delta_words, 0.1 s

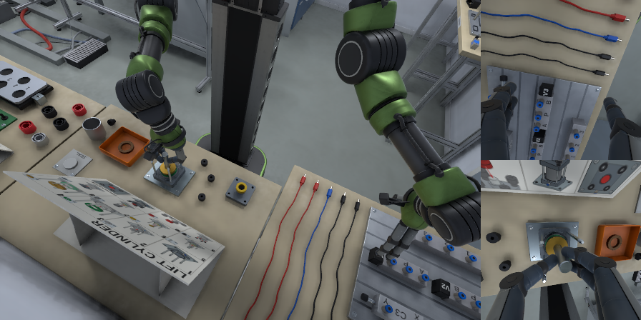R -148 618 415, -19 98 8, -91 -20 36, 6, tips 0 -12 144, 12 9 145, -12 13 146. L 435 586 224, 0 100 0, 36 0 93, 126, tips 0 75 145, 12 -74 147, -12 -74 147. Base. Camera 726, 9 82 56, 99 -10 0

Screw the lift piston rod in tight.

R left 2 down 1 near 2 cw 26 close 6t500517492i500487494m500484493 L right 0 B500500500
